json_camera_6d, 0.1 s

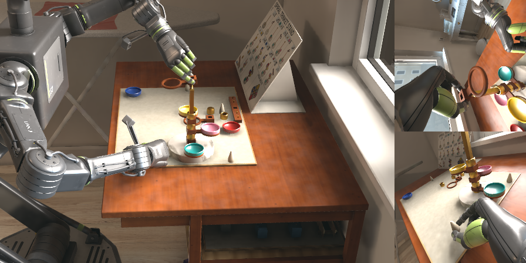R -154 59 1770, -42 15 89, 86 -24 45, 5, tips 16 31 124, 16 58 126, 6 44 67, -10 41 59, -21 40 54. L -19 -153 1711, 62 62 47, -15 -50 85, 11, tips 15 -28 124, 16 -64 125, 7 -45 63, -10 -43 56, -22 -42 51. Base. Camera 982, 2 -86 -50
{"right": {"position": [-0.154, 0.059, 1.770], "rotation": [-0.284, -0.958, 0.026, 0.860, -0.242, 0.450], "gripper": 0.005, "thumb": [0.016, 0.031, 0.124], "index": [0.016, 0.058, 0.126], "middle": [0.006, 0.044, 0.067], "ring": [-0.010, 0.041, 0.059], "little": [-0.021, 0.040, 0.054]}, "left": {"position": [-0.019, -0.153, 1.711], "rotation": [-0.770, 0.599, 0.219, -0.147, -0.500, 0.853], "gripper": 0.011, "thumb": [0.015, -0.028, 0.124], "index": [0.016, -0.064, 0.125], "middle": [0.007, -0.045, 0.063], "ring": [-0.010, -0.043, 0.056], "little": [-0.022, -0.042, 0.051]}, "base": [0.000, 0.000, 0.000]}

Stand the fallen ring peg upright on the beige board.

{"right": {"position": [-0.154, 0.064, 1.774], "rotation": [-0.284, -0.958, 0.027, 0.860, -0.243, 0.449], "gripper": 0.000, "thumb": [0.017, 0.037, 0.123], "index": [0.017, 0.053, 0.125], "middle": [0.006, 0.044, 0.067], "ring": [-0.010, 0.041, 0.059], "little": [-0.021, 0.040, 0.053]}, "left": {"position": [-0.019, -0.153, 1.711], "rotation": [-0.770, 0.600, 0.218, -0.147, -0.500, 0.853], "gripper": 0.000, "thumb": [0.017, -0.043, 0.120], "index": [0.017, -0.049, 0.120], "middle": [0.007, -0.045, 0.063], "ring": [-0.011, -0.043, 0.056], "little": [-0.021, -0.042, 0.051]}, "base": [0.000, 0.000, 0.000]}
